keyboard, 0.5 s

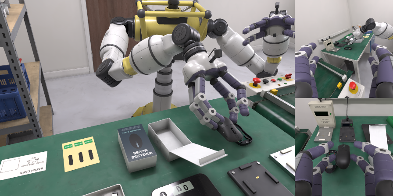R 270 409 539, 34 54 -77, -91 0 -40, 73, tips 29 -49 234, 29 49 234, -29 38 238, -29 -46 238. L 602 261 991, -51 7 -86, -83 24 51, 202, tips 29 117 235, 29 -117 234, -29 -117 234, -29 117 234. Camera 1306, 2 54 84, 100 -3 0

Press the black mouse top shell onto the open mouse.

R> d3 s2
